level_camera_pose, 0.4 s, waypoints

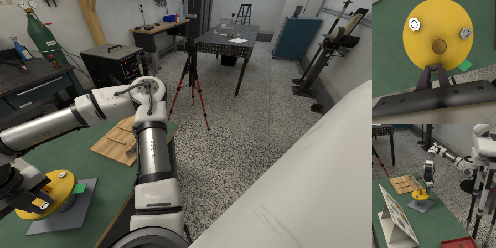R -409 442 133, 0 100 0, 50 0 86, 19. Base. Camera 575, 0 68 73, 100 0 0
R398611283500600500550500586019 B500500500

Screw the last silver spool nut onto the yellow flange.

R398611283500600500600500507016
